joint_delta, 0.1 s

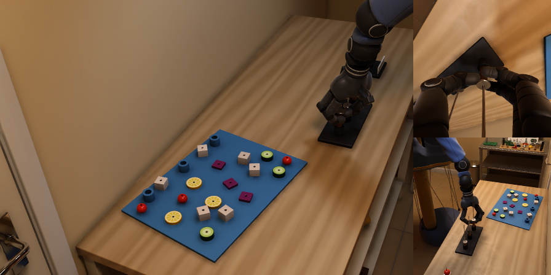R joints 23 133 -86 108 -22 8 69, 126 -1000 71, 7 -27 -96, 97 24 1, 3, tips 0 -15 158, 15 8 160, -15 13 160. Torso joints 673. Base. Camera 545 177 897, -3 -81 -58, -99 9 -8

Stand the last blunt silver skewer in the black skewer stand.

R502492496498503493500497t500502499i500500500m500495497 B500500500
